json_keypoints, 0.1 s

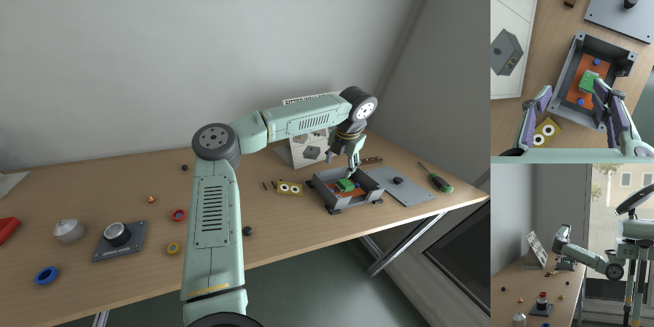R 617 -477 113, 13 -28 -95, -93 -36 -2, 70. Base. Head -16 37. Camera 239 -23 491, 77 -21 -61, -27 -96 0
{"arm": {"points": [601.7, -442.5, 226.8, 659.5, -460.5, 113.9, 575.4, -492.6, 111.8]}, "base": [0.0, 0.0, 0.000], "head": [-0.272, 0.652]}

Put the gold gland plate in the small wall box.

{"arm": {"points": [617.1, -441.6, 235.2, 665.6, -451.9, 116.9, 583.3, -488.5, 120.8]}, "base": [0.0, 0.0, -0.001], "head": [-0.271, 0.652]}
